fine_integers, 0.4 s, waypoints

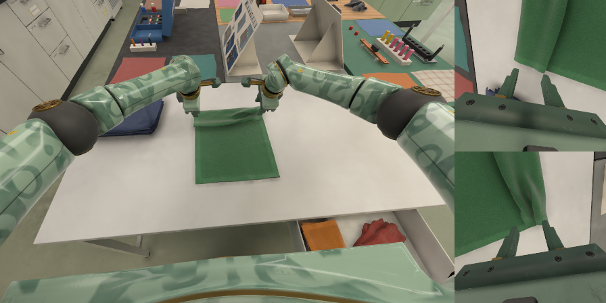R 647 -176 923, 39 10 -92, 92 0 39, 44. L 650 67 932, 38 0 -92, -92 2 -38, 44. Base. Head -5 56. Camera 121 -6 1412, 56 -5 -83, -9 -100 0
64737,-17618,92303,20242,20587,5143,4444,65002,6727,93182,-19839,20236,-3953,4411,0,0,0,-874,9772

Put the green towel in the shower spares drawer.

64525,-17569,92759,20305,20656,5054,4444,64763,6747,93626,-19886,20282,-3860,4411,22,1,0,-888,9771
